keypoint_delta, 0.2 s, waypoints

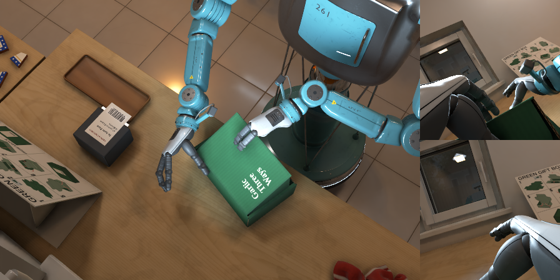R -92 1297 485, 33 41 -85, -85 -26 -46, 96, tips 14 -12 123, 21 106 124, 4 106 126. L 52 1247 568, -58 78 -22, 57 59 57, 49, tips 15 9 123, 21 -55 126, 3 -55 125. Base. Camera 1382, -2 91 42, 100 2 0

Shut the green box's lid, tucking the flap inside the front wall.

R500499499500501502500501501t500500500i500500499m500500500 L494501491520505518529539534t501495501i500500500m501508496 B500500500
